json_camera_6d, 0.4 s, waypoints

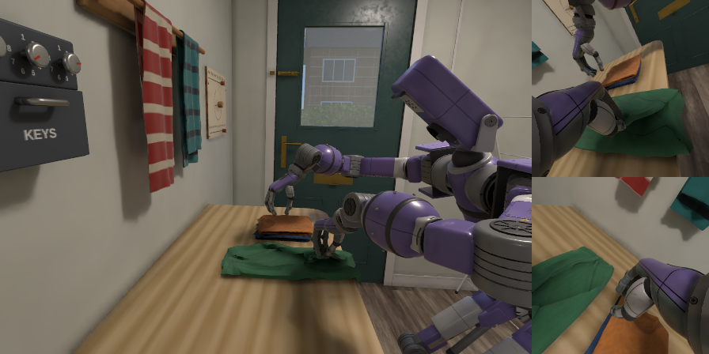R 51 120 981, 0 99 11, -99 1 -15, 28, tips 15 26 125, 21 68 125, 4 68 125, -13 69 121. L 177 214 806, -6 93 36, 44 35 -83, 0, tips 13 -42 123, 16 -55 125, 4 -55 124, -13 -50 122. Base. Camera 449, 2 -98 -21
{"right": {"position": [0.051, 0.120, 0.981], "rotation": [0.155, 0.109, -0.982, -0.988, 0.015, -0.155], "gripper": 0.028, "thumb": [0.015, 0.026, 0.125], "index": [0.021, 0.068, 0.125], "middle": [0.004, 0.068, 0.125], "ring": [-0.013, 0.069, 0.121]}, "left": {"position": [0.177, 0.214, 0.806], "rotation": [0.894, -0.109, 0.435, 0.444, 0.349, -0.825], "gripper": 0.000, "thumb": [0.013, -0.042, 0.123], "index": [0.016, -0.055, 0.125], "middle": [0.004, -0.055, 0.124], "ring": [-0.013, -0.050, 0.122]}, "base": [0.000, 0.000, 0.000]}

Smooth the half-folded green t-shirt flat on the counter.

{"right": {"position": [0.051, 0.120, 0.981], "rotation": [0.155, 0.109, -0.982, -0.988, 0.014, -0.155], "gripper": 0.028, "thumb": [0.015, 0.025, 0.124], "index": [0.021, 0.068, 0.125], "middle": [0.004, 0.068, 0.125], "ring": [-0.013, 0.068, 0.121]}, "left": {"position": [0.179, 0.210, 0.803], "rotation": [0.854, -0.127, 0.505, 0.516, 0.328, -0.791], "gripper": 0.000, "thumb": [0.018, -0.067, 0.110], "index": [0.019, -0.037, 0.117], "middle": [0.005, -0.049, 0.121], "ring": [-0.013, -0.050, 0.122]}, "base": [0.000, 0.000, 0.000]}
